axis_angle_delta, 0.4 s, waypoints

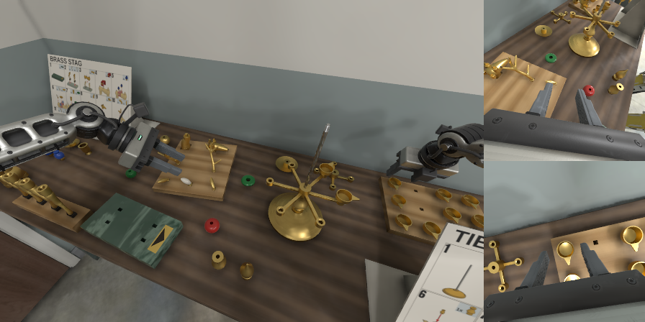R 576 -414 74, 37 -8 -93, -21 -98 0, 56. L 453 226 158, 14 -74 -66, -98 -19 0, 42. Base. Head 8 45. Camera 120 11 528, 70 10 -71, 14 -99 0

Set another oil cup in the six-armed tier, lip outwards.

right position: 0.2 0.0 -3.3; rotation: -0.01 0.09 1.00 0.8
left position: 0.0 0.0 0.0
base: 0.0 0.0 0.0
